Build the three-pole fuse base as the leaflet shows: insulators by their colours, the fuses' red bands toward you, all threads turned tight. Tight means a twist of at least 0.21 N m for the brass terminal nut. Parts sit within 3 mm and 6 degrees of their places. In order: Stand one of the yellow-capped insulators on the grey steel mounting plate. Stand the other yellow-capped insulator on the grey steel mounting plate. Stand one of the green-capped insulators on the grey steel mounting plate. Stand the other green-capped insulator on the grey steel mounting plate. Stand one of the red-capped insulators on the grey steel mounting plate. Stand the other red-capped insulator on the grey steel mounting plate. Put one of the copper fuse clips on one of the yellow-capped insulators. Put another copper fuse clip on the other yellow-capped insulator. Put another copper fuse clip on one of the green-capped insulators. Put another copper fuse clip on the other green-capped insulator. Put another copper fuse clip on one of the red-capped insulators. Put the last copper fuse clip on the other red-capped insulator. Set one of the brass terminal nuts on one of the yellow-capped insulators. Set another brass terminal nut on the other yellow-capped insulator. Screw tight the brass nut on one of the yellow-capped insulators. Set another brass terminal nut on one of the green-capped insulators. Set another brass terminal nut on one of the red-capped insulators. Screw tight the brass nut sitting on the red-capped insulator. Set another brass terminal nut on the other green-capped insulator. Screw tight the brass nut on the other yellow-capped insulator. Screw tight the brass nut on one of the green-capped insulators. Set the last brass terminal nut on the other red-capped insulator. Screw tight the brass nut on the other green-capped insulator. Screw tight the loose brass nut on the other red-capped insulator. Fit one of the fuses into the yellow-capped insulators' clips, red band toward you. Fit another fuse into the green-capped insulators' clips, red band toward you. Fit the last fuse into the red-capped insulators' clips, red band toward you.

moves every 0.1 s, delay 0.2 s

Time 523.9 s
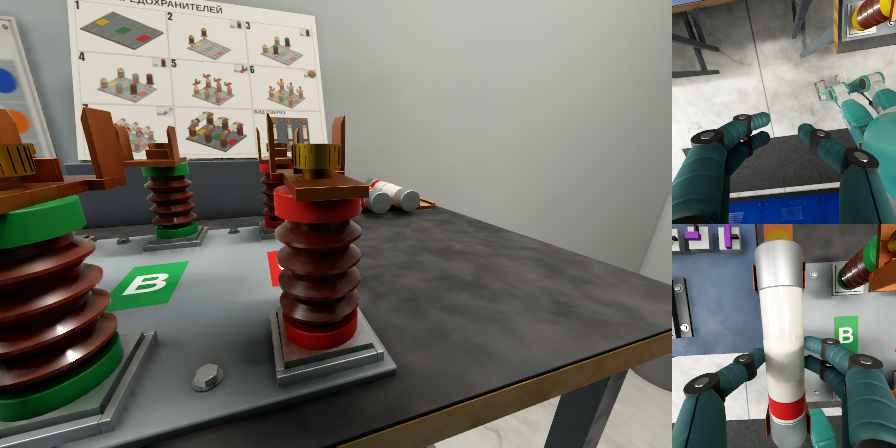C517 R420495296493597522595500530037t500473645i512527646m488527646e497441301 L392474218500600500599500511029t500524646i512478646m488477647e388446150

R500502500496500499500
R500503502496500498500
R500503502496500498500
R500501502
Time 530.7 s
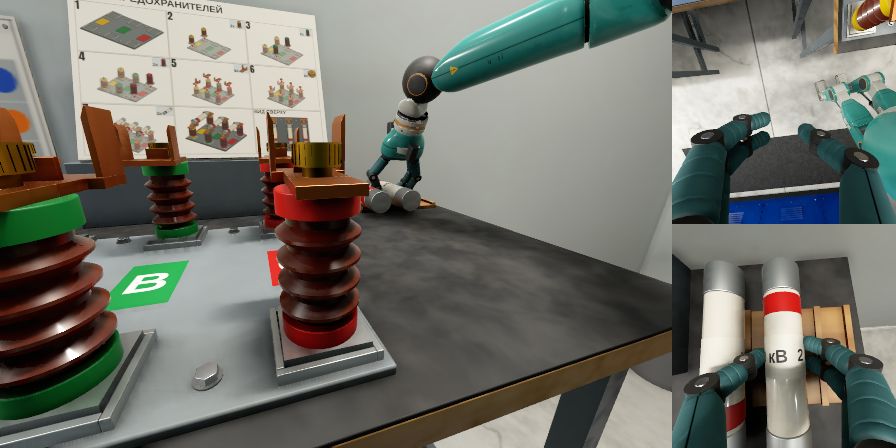C517 R532526402488588545596500527036t500473645i512527646m488527646e590458323 L392474218500600500599500511029t500524646i512478646m488477647e388446150

R501488500
R500475499499501501500
R495456496495511505500
R491443489490523508500e490479500
R484441481487530510500e484475502
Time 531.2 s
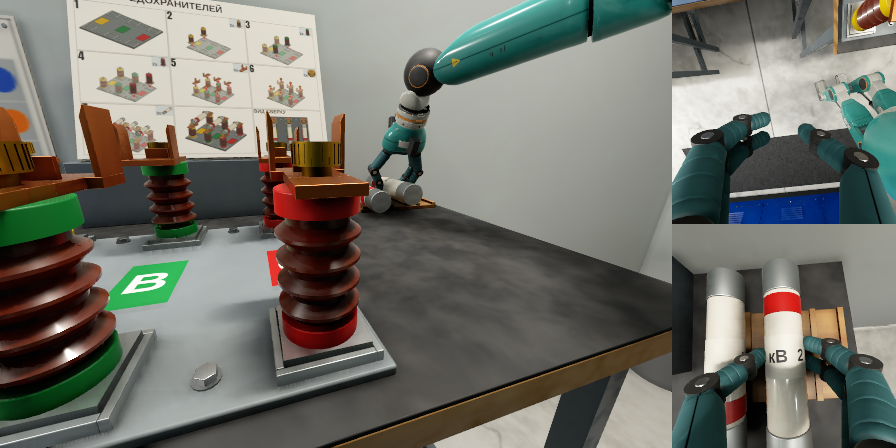C517 R532521402488588545596500526036t500473645i512527646m488527646e591456323 L392474218500600500599500511029t500524646i512478646m488477647e388446150

R478449472486534510500
R472460463484539509500
R465463456484543509500
R461470451483547507500
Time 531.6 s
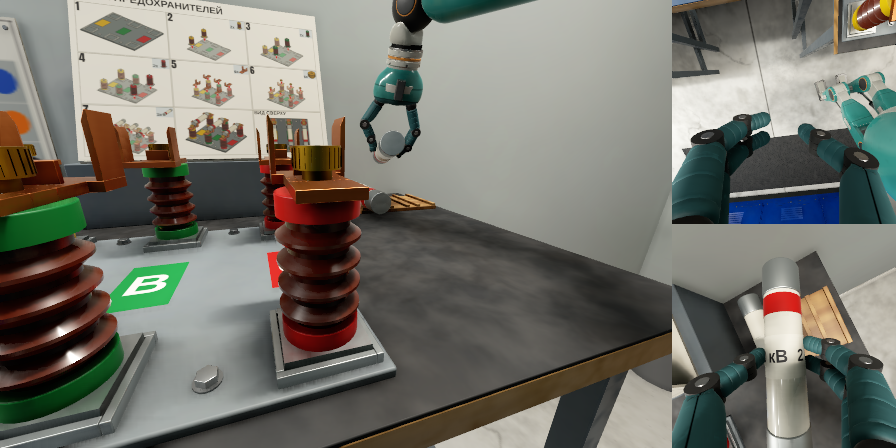C517 R527500394492594533598514484036t500474645i512527646m488527646e585448323 L392474218500600500599500511029t500524646i512478646m488477647e388446150

R459476449483550504500
R459483448484552501500e466488504
R459487448485552498500e464486502
R458488447485552495500
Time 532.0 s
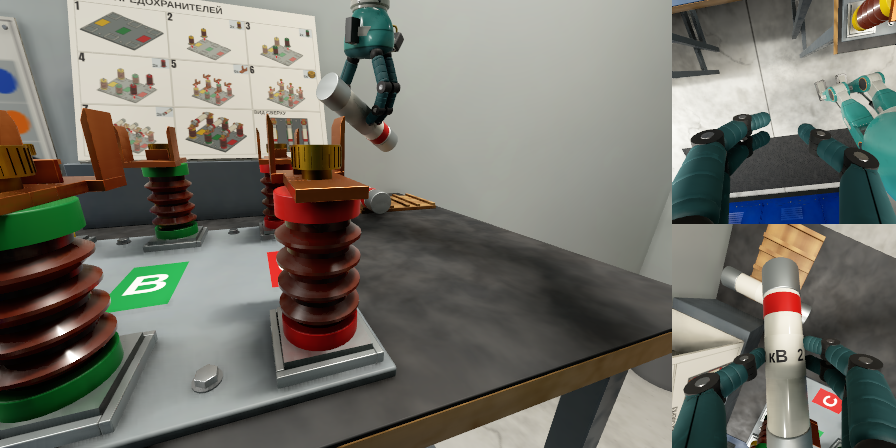C517 R511487373498599511562510422036t500474645i512527646m488527646e573442326 L392474218500600500599500511029t500524646i512478646m488477647e388446150

R458489447486552492500
R458490447488551489500
R459490446489549487500
R459490446490547485500
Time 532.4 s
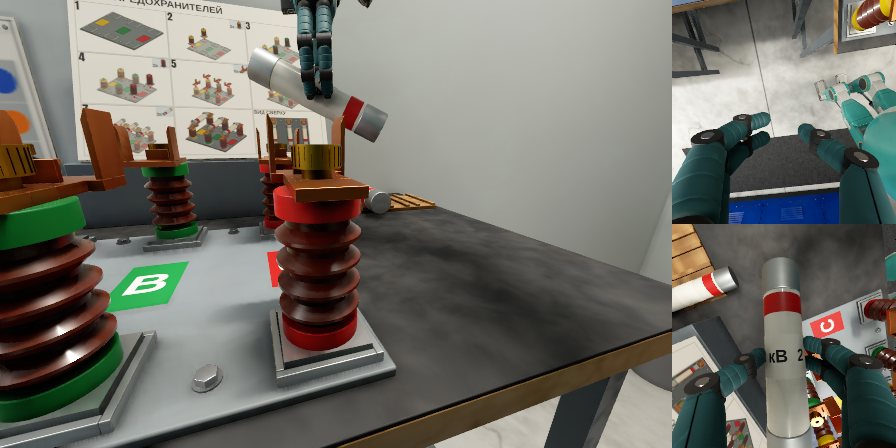C517 R493482350505599488488488401036t500474645i512527646m488527646e557437326 L392474218500600500599500511029t500524646i512478646m488477647e388446150

R459492447491544483500e460492490
R459497448492540483500e461492488
R464503454494533484500e466490486
R475509468496523488500e476493489
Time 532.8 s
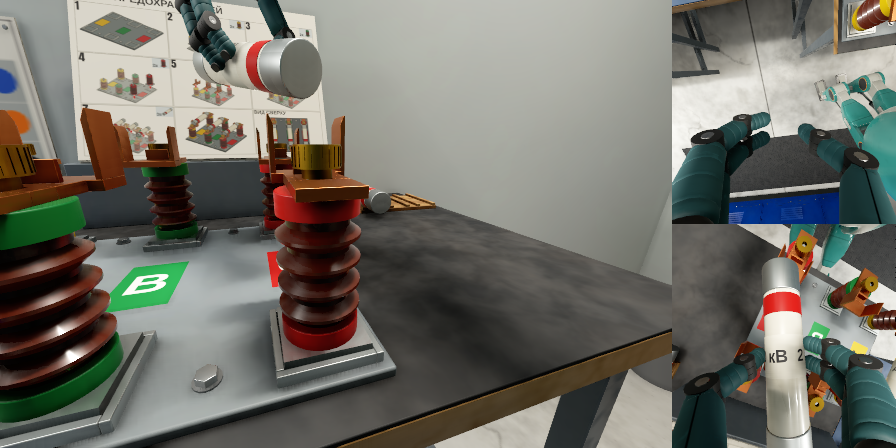C517 R476478326512593466424486436036t500473645i512527646m488527646e539433323 L392474218500600500599500511029t500524646i512478646m488477647e388446150

R487513484498514494500e488497495
R496510494498507497500e498500498
R499502499
hold
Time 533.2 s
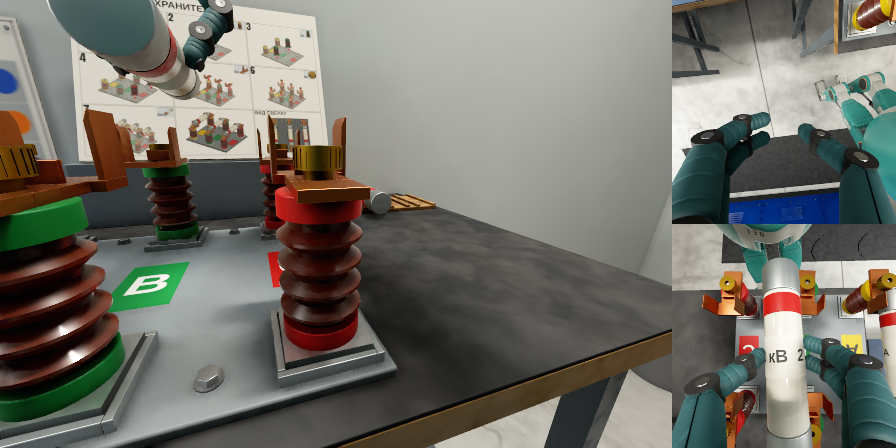C517 R464482311514589456405500468036t500474645i512527646m488527646e529431319 L392474218500600500599500511029t500524646i512478646m488477647e388446150

hold
R489502497502499501500
R477505494503499502500
R477508494503499501500
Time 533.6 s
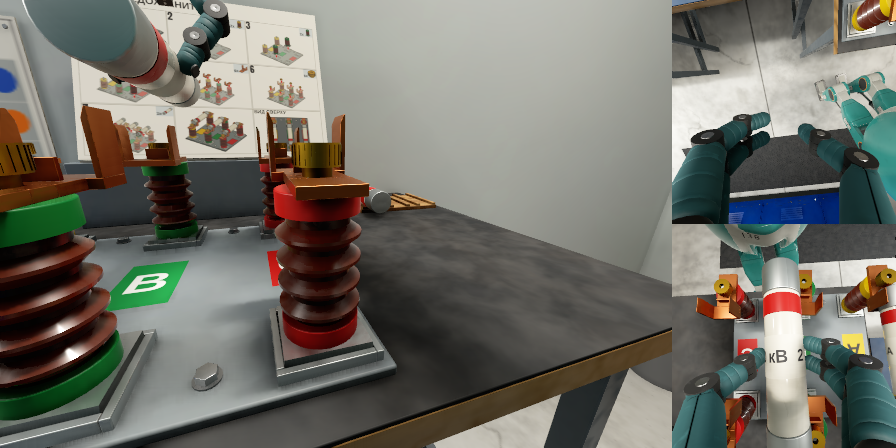C517 R464483310514588454405500470036t500474645i512527646m488527646e528431319 L392474218500600500599500511029t500524646i512478646m488477647e388446150

R485511496503499501500
R493516499503500501500
R498519500503500501500
R501517500
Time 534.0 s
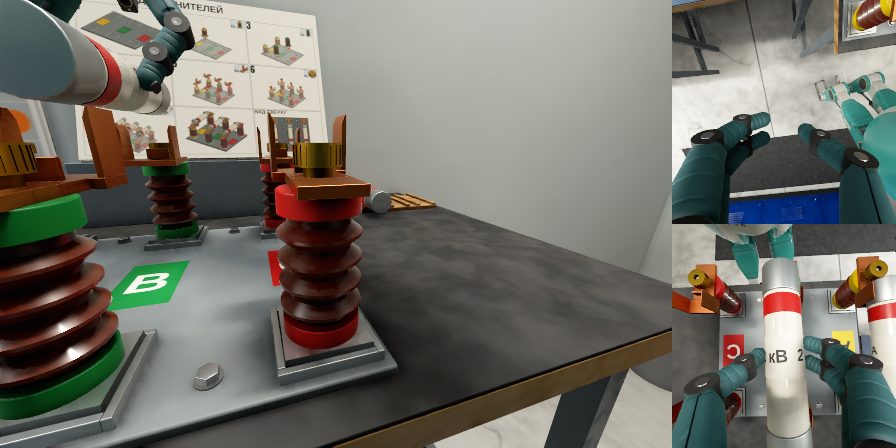C517 R456487308514590459405500469036t500474645i512527646m488527646e521432316 L392474218500600500599500511029t500524646i512478646m488477647e388446150

R501513500
R501506499
R501502497500500500500
R501502497498500500500
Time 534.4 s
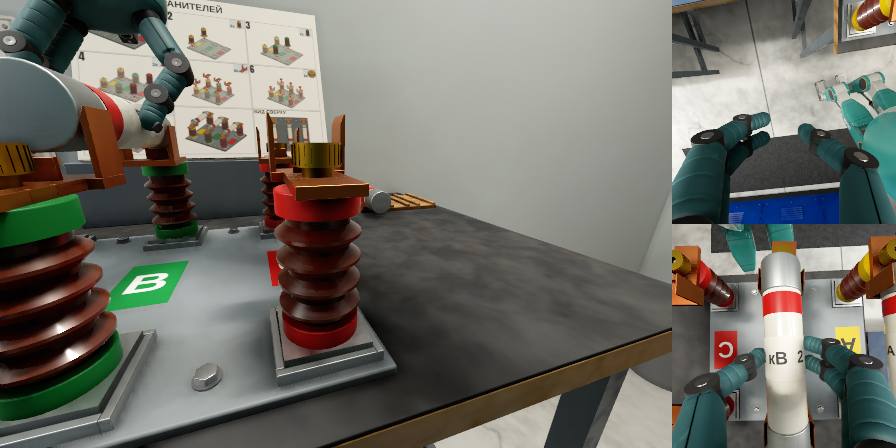C517 R455494308513591461405500469036t500473645i512527646m488527647e521435317 L392474218500600500599500511029t500524646i512478646m488477647e388446150

R500504499496500499500
R499505502496500498500
R499505502497499499500
R500505502
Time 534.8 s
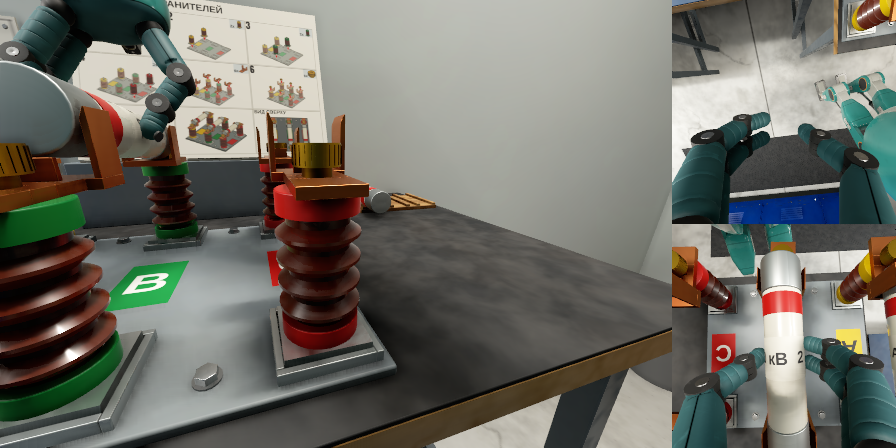C517 R455496307513589457405499469036t500473645i512527646m488527647e520437318 L392474218500600500599500511029t500524646i512478646m488477647e388446150

hold
hold
R499500502502499500500
R499496502503499500500
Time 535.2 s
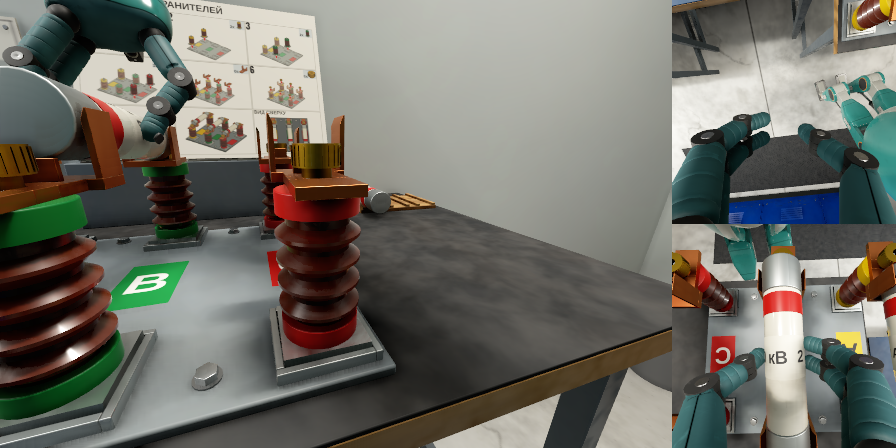C517 R455496308514588454405499469036t500473645i512527646m488527646e519438318 L392474218500600500599500511029t500524646i512478646m488477647e388446150

R499496502504499501500
R500497501504499502500
R500501501503499501500
R500504501503499501500
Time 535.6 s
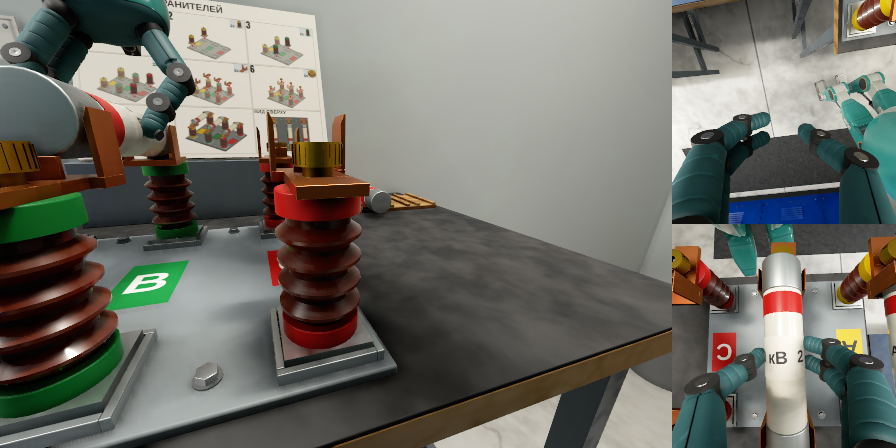C517 R455495308514590458405500468036t500473645i512527646m488527647e519437317 L392474218500600500599500511029t500524646i512478646m488477647e388446150

R500505499
hold
R500505499
hold
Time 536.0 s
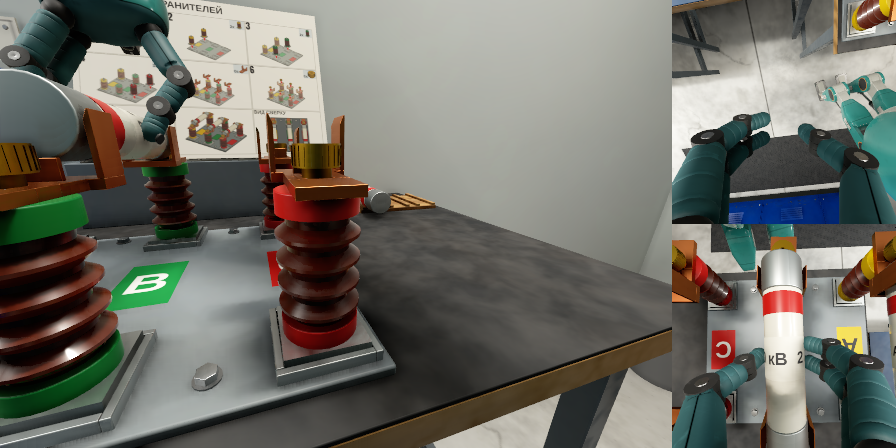C517 R455496308513591460405500468036t500473645i512527645m488527647e520436318 L392474218500600500599500511029t500524646i512478646m488477647e388446150

hold
hold
R500497499
R500491499t500530488m500474490
R500481499
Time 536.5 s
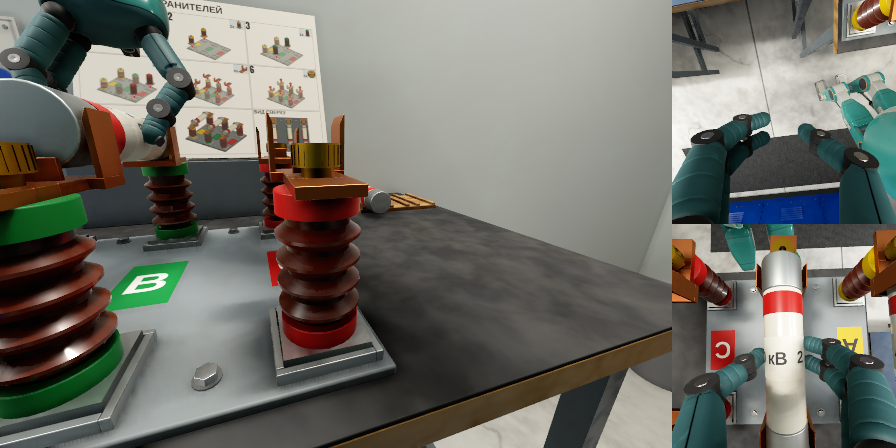C517 R455497308513591460405499468036t500473645i512527645m488527647e520436318 L392474218500600500599500511029t500524646i512478646m488477647e388446150

R500473500
R501473501
R502477501499500500500
R508486503497500499500
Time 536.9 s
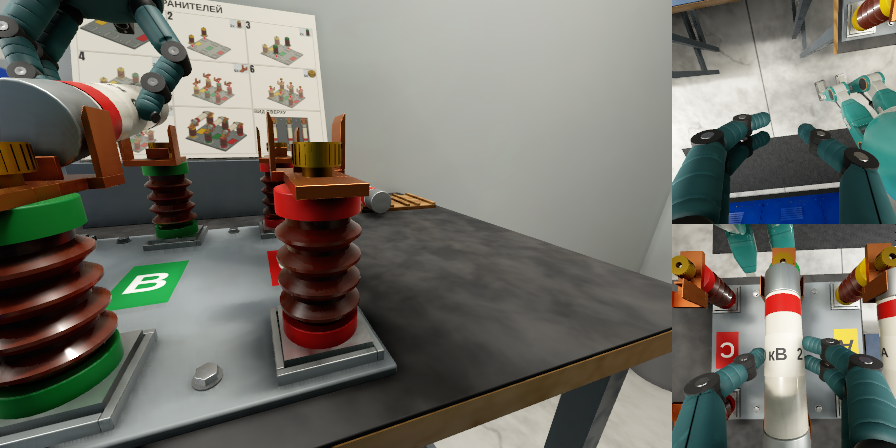C517 R455490308513591461405500468036t500473645i512526646m488527646e520433316 L392474218500600500599500511029t500524646i512478646m488477647e388446150

R513493504496500499500
R515497505496500498500
R512498504497501499500
R506498502498501499500
